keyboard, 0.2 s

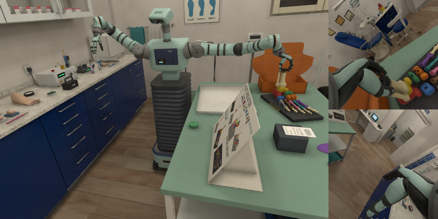R -474 204 1425, 0 100 0, -27 0 -96, 81, tips 13 -10 103, 18 89 104, 3 90 105. L 728 382 1234, -1 100 0, -100 -1 -7, 36, tips 13 -15 105, 18 -63 105, 3 -64 106. Base. Camera 600, -3 44 90, 100 8 0

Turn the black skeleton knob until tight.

L> d2 r1 w1 q18 x4 thumb 0 -3 0 index 0 2 1 middle 0 3 0
